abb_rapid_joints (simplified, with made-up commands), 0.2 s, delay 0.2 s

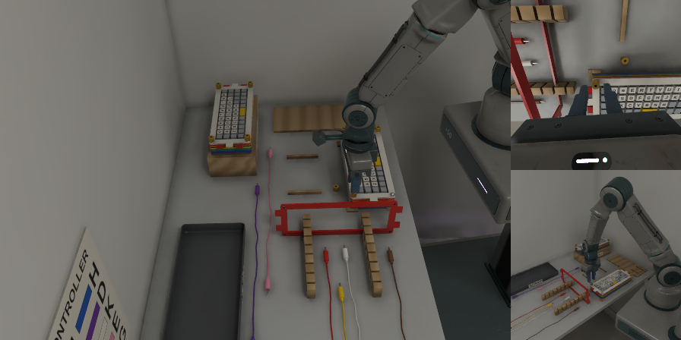R joints -34 33 -30 127 35 28 161, 453 57 86, 0 -1 -100, -8 -100 1, 26. Torso joints 552. Base. Camera 739 930 980, -4 -73 -68, -99 12 -7
MoveAbsJ [-34.2,33.4,-30.4,126.6,35.2,28.1,160.8], v10, fine, tool0;
g_MoveTo 25.7;
Set_torso [552.0];
Set_base [0.0,0.0,0.0];

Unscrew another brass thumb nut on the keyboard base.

MoveAbsJ [-35.3,34.9,-31.5,126.6,38.4,27.9,158.1], v40, fine, tool0;
